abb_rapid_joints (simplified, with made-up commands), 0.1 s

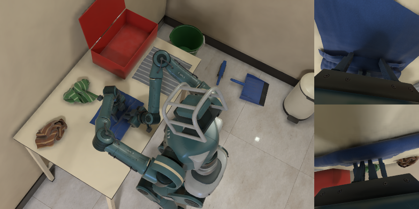R joints 112 6 -120 130 -133 85 -48, 403 -17 40, 76 1 -64, -2 100 -1, 10. L joints 102 6 -111 77 -59 80 63, 440 -15 20, -25 -1 -97, 0 -100 1, 76. Torso joints 263. Base. Camera -59 686 1758, 18 -44 -88, -86 -50 7
T_ROB_R: MoveAbsJ [112.0,6.4,-120.1,130.2,-132.6,85.4,-48.2], v10, fine, tool0;
T_ROB_R: g_MoveTo 10.2;
T_ROB_L: MoveAbsJ [102.4,6.1,-111.1,76.5,-59.3,80.1,62.6], v10, fine, tool0;
T_ROB_L: g_MoveTo 75.7;
Set_torso [262.8];
Set_base [0.0,0.0,0.0];

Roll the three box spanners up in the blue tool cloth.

T_ROB_R: MoveAbsJ [111.6,6.3,-120.4,130.1,-133.0,85.4,-48.0], v30, fine, tool0;
Set_base [0.1,0.0,0.0];
